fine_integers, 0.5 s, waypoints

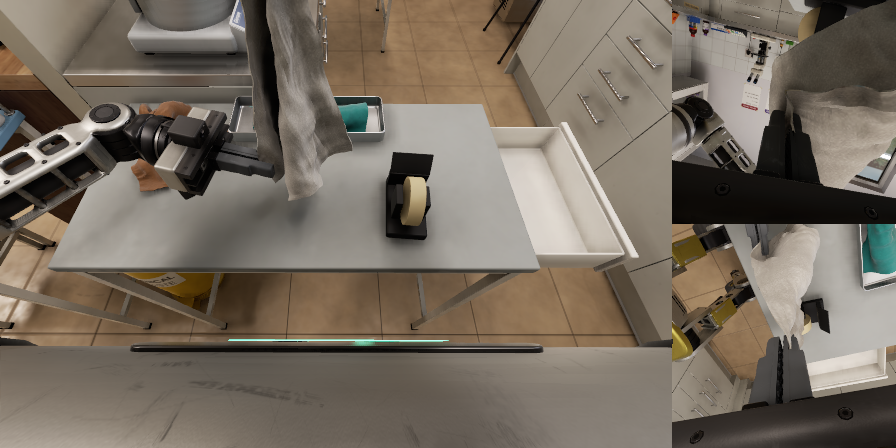R 378 42 1164, -7 -17 -98, 99 -9 -6, 2. L 351 95 956, -21 -97 -8, 98 -21 0, 2. Base. Head 0 62. Camera 104 0 1254, 47 0 -88, 0 -100 0
37765,4168,116368,22460,20717,-2558,212,35143,9485,95558,14302,11557,-13150,191,0,0,0,24,10826

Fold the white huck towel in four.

37668,4157,116370,22510,20769,-2472,540,35137,10054,95705,14567,11880,-12848,0,0,0,0,48,10808
